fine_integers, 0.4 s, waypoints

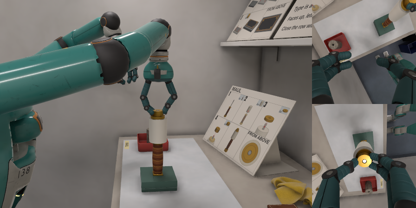R 508 103 1059, 0 0 -100, -99 10 0, 22, tips 0 -20 145, 12 20 147, -12 17 147. L 417 308 1115, 26 -15 -95, -47 -88 1, 50, tips 0 34 131, 12 -33 132, -12 -33 132. Base. Camera 414 -742 1247, 10 97 -20, 99 -10 0
50781,10309,105884,21030,-23306,-39,2165,0,-2019,14537,1152,1988,14664,-1151,1724,14660,41705,30830,111499,29323,-7314,4436,4957,0,3392,13092,1151,-3278,13167,-1151,-3272,13181,0,0,0

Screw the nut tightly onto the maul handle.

50783,10201,105879,9863,-29761,-127,663,0,-441,13954,1152,799,14268,-1152,612,14237,41663,30804,111531,29323,-7315,4439,4972,0,3376,13090,1152,-3349,13170,-1152,-3267,13173,-8,-2,-1
